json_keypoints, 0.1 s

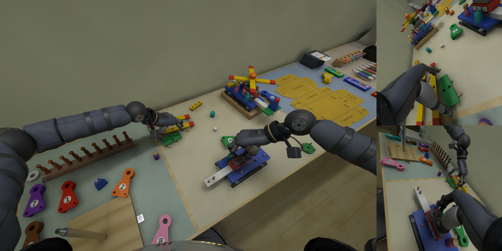R 382 -188 110, -18 9 -98, 33 94 3, 14, tips 16 33 124, 24 62 126, 7 61 125, -10 40 64, -21 39 58. L 534 81 46, 1 -1 -100, -54 84 -1, 96, tips 15 12 123, 24 -106 124, 6 -106 126, -10 -40 66, -21 -39 59. Base. Head 0 52. Camera 126 0 622, 62 0 -78, 0 -100 0
{"right": {"points": [403.7, -198.9, 227.9, 376.7, -203.9, 109.8, 388.1, -171.8, 110.8], "thumb": [15.5, 32.6, 124.4], "index": [24.0, 62.3, 125.6], "middle": [6.7, 61.0, 125.0], "ring": [-9.9, 40.2, 63.6], "little": [-21.2, 39.1, 57.7]}, "left": {"points": [532.9, 82.1, 166.4, 502.4, 130.2, 45.9, 564.9, 32.5, 47.0], "thumb": [15.0, 12.2, 122.9], "index": [24.1, -106.1, 124.2], "middle": [6.4, -106.0, 125.5], "ring": [-9.6, -39.9, 65.9], "little": [-21.4, -39.3, 59.4]}, "base": [0.0, 0.0, 0.000], "head": [0.000, 0.899]}

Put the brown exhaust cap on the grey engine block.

{"right": {"points": [403.7, -198.7, 227.9, 379.0, -197.3, 110.1, 385.6, -178.5, 110.6], "thumb": [16.0, 38.6, 122.9], "index": [23.0, 58.7, 124.1], "middle": [6.2, 58.5, 124.5], "ring": [-9.9, 41.2, 61.6], "little": [-21.3, 39.1, 56.2]}, "left": {"points": [532.9, 82.1, 166.5, 502.5, 130.0, 46.0, 564.7, 32.7, 47.0], "thumb": [14.9, 12.5, 123.3], "index": [24.0, -106.0, 124.2], "middle": [6.3, -106.1, 125.4], "ring": [-9.7, -39.8, 65.9], "little": [-21.2, -39.4, 59.4]}, "head": [-0.002, 0.896]}
